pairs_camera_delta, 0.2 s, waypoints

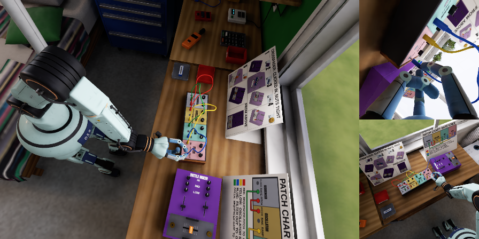R 19 148 798, 90 28 34, 43 -41 -80, 17, tips 0 26 97, 9 7 146, -10 7 146. Base. Camera 1759, 6 -42 -90

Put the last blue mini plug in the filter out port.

position x=+0 y=+0 z=+0 grip=+5 thumb thumb_x=+0 thumb_y=+0 thumb_z=+0 index index_x=+4 index_y=+2 index_z=+0 middle middle_x=-4 middle_y=+2 middle_z=+0 | base forward=+0 left=+0 turn_left=+0.0
